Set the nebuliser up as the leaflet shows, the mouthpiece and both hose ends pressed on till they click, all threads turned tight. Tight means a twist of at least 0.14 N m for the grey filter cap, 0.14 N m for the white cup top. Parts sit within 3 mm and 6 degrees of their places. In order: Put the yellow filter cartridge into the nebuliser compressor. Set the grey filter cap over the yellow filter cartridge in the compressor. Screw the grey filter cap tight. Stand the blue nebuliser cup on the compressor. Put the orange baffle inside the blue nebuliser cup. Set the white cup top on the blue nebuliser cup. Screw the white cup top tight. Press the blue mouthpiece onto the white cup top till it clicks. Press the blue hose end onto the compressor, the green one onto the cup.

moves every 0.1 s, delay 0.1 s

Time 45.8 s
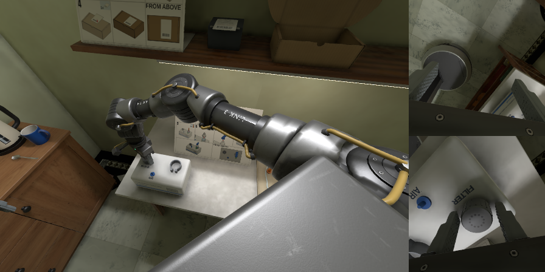C550 R436661348500600500412500548054e489564336 L379611265500600500491500600110e354522213 E469550

R500500500500441500500e498492498
R500499500500441500500e501498499
R500500500500441500500e501502500
R500500501500441500500e500501499
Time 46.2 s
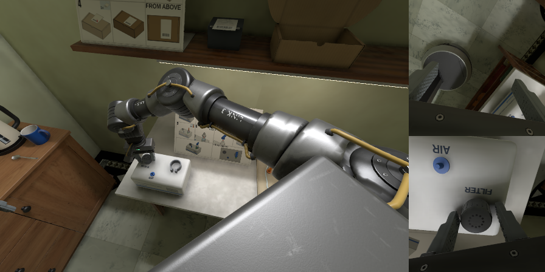C550 R436661348500600500405500469054e489562335 L379611265500600500491500600110e354522213 E469550

R500500500500441500500e500500499
R500499500500442500500e499498499
R500500499500441500500e499502500
R500500500500441500500e501502500
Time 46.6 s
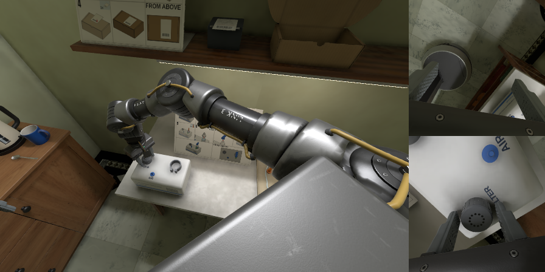C550 R436661348501600500456500410054e488562335 L379611265500600500491500600110e354522213 E469550

R500500500499440500500e501501500
R501500500500441500500e499499501
R500500499500442500500e500497499
R500499499500444500500e499499500
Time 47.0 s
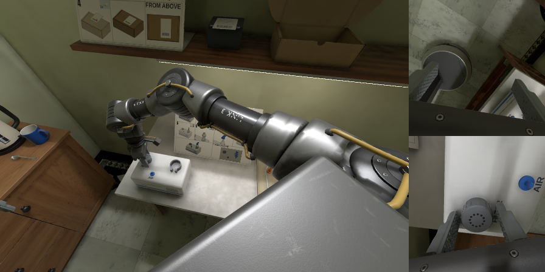C550 R436661348501600500535500406054e488561335 L379610265500600500491500600110e354522213 E469550

R500500499500449500500e501500500
R501500500500458500500
R500500501500474500500
hold
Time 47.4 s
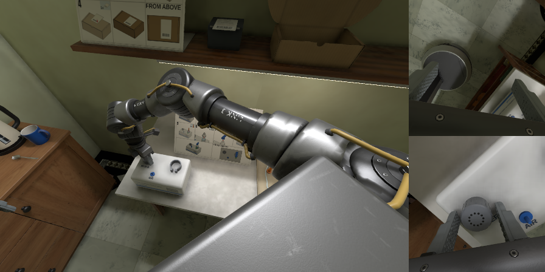C550 R436661348500600501584500446054e488561335 L379611265500600500491500600110e354523213 E469550

hold
hold
R501499500500500500479
hold
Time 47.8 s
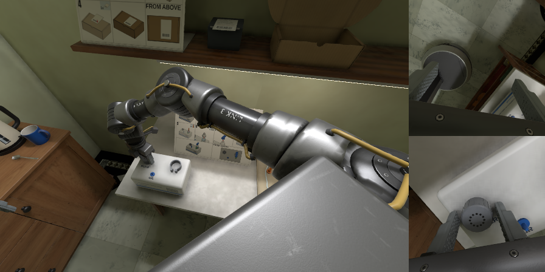C550 R436661348501600501586500450051e488561335 L379611265500600500491500600110e354522213 E469550

R500500500
hold
R500500500500503500500
R500500500500516500500
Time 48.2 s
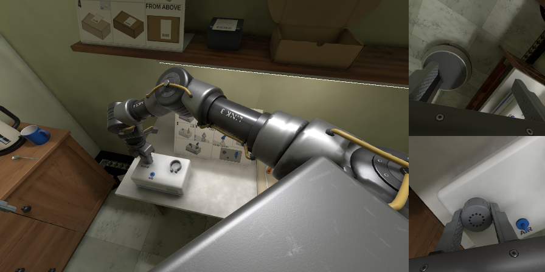C550 R436661348501600501586500449040e488561335 L379611265500600500491500600110e354523213 E469550

R500500500500532500490
R500500500500545501500
R500500500500552501500
R500500500500554500500
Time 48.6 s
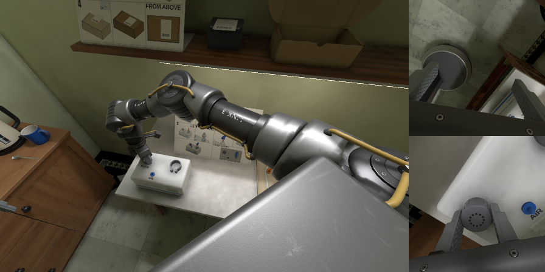C550 R436661348501600500547500412040e489564335 L379611265500600500491500600110e354522213 E469550

R500500500500556501500
R500500500500556501500
R500500500500555500500
R500500500500555500500
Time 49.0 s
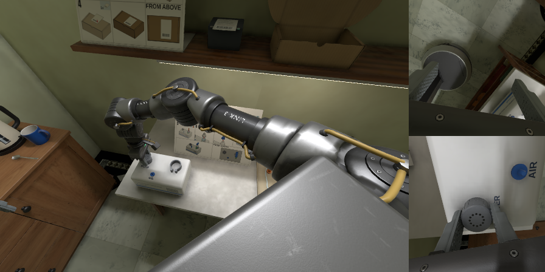C550 R436661348501600500473500404040e490569335 L379611265500600500491500600110e354522213 E469550

R500500500500556500500e501503500
R500500500500556500500
R500500500500556500500e501500501
R500500500500556500500e502500501
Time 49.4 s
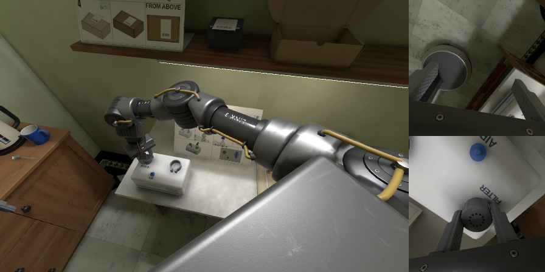C550 R436661349500600499414500449040e490570335 L379611265500600500491500600110e354522213 E469550

R500500500500556500500e501498501
R500500500500555500500e501500501
R500500500500555500500e501500501
R500500500500556500500e501501501
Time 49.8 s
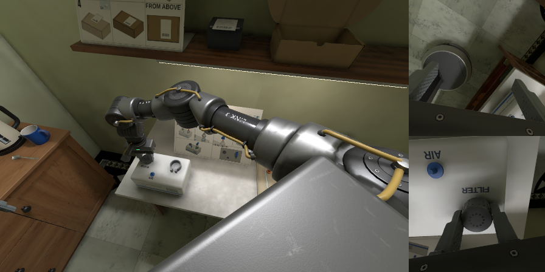C550 R436661349500600499403500522040e491570336 L379611265500600500491500600110e354522213 E469550

R500500500500556500500e501501501
R500500500500555500500e501501501
R500500500500553500500e500498501
R500500500500548500500
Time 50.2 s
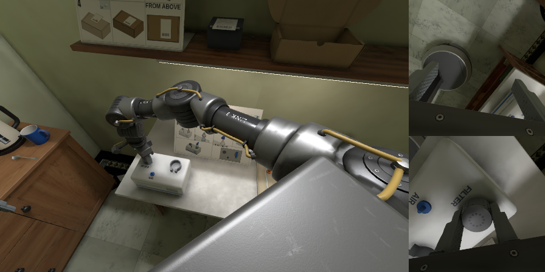C550 R436661348500600500437500577040e491570336 L379610265500600500491500600110e354522213 E469550

R500500500500541500500e500500500
R500500500500533500500
R500500500500524500500
R500500500500515500500
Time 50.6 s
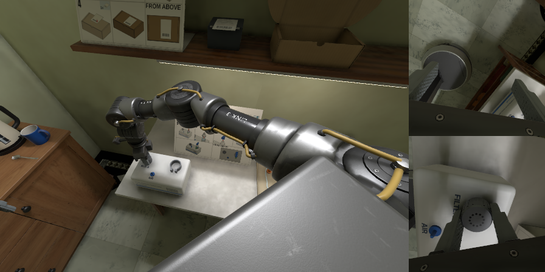C550 R436661348499600500487500599040e491571336 L379611265500600500491500600110e354522213 E469550

hold
hold
hold
R500500500500500500528
hold
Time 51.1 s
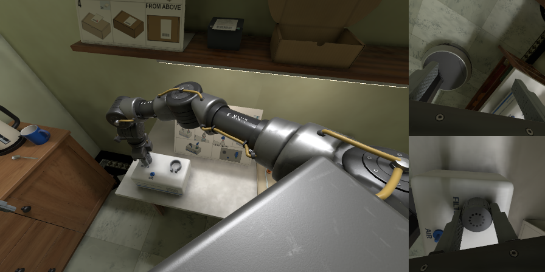C550 R436661349499600500492500600040e492571336 L379611265500600500491500600110e354522213 E469550

hold
R500498500
R500492499e502488503
R500485500500501501500e504484507
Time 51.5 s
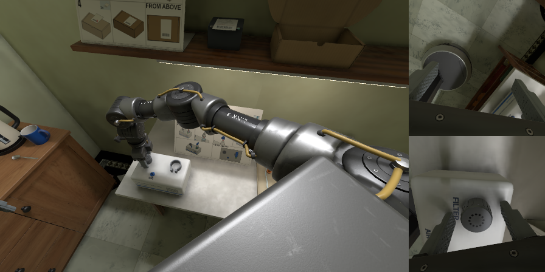C550 R436661348499600500492500600068e492570337 L379611265500600500491500600110e354522213 E469550

R503483502500505503500e514485515
R506486504499509505500
R507492506499510506500
R505497506500508506500
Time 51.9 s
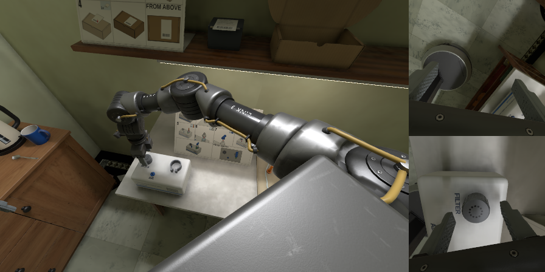C550 R437655350495600500500500600068e499566344 L379611265501600500491500600110e354522213 E469550

R503500503500505504500
hold
hold
hold
